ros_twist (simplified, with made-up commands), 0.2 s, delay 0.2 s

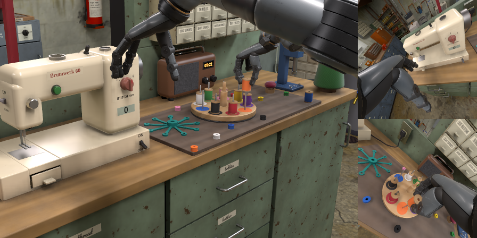R 544 -246 139, 0 -1 -100, 98 -21 0, 22, tips 16 28 123, 25 66 125, 6 66 125, -13 42 57. L 529 356 295, 0 0 -100, -98 -21 0, 96, tips 17 13 122, 29 -106 123, 6 -107 125, -18 -107 121. Camera -10 1158 538, 47 -82 -34, -86 -50 1

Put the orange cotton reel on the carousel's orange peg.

right_twist: {linear: {x: 0.001, y: 0.004, z: -0.019}, angular: {x: 0.00, y: 0.00, z: 0.00}}
right_gripper: {position: 0.007}
right_thumb: {thumb_x: 0.000, thumb_y: 0.000, thumb_z: 0.000}
right_index: {index_x: 0.000, index_y: 0.000, index_z: 0.000}
right_middle: {middle_x: 0.000, middle_y: 0.000, middle_z: 0.000}
right_ring: {ring_x: 0.000, ring_y: 0.000, ring_z: 0.000}
left_twist: {linear: {x: 0.000, y: 0.000, z: 0.000}, angular: {x: 0.00, y: 0.00, z: 0.00}}
left_gripper: {position: 0.096}
left_thumb: {thumb_x: 0.000, thumb_y: 0.000, thumb_z: 0.000}
left_index: {index_x: 0.000, index_y: 0.000, index_z: 0.000}
left_middle: {middle_x: 0.000, middle_y: 0.000, middle_z: 0.000}
left_ring: {ring_x: 0.000, ring_y: 0.000, ring_z: 0.000}
